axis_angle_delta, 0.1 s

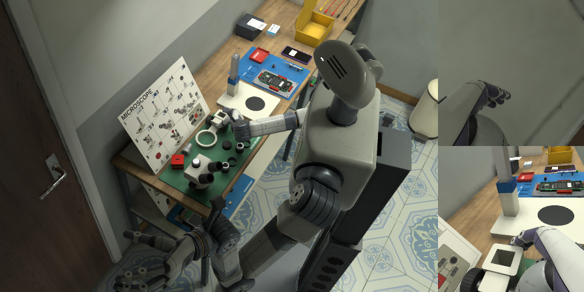R 455 -399 854, 68 -19 -70, -27 -96 0, 70, tips 15 7 124, 24 91 126, 7 91 125, -10 40 59, -21 40 53. L 416 523 1480, 95 27 17, 32 -88 -35, 96, tips 15 12 123, 21 -106 124, 4 -106 125, -13 -107 122, -28 -104 102. Base. Camera 187 784 2241, 14 -59 -79, -96 -27 4

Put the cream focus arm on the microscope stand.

right position: 0.0 -0.1 2.0; rotation: 0.02 0.03 1.00 1.0; gripper: 5.5; thumb: 0.4 4.8 -1.3; index: -0.1 -2.5 -0.2; middle: -0.1 -2.6 -0.5; ring: 0.0 0.1 -0.2; little: 0.0 0.1 -0.1
left position: 0.0 0.0 0.0
base: 0.0 0.0 0.0
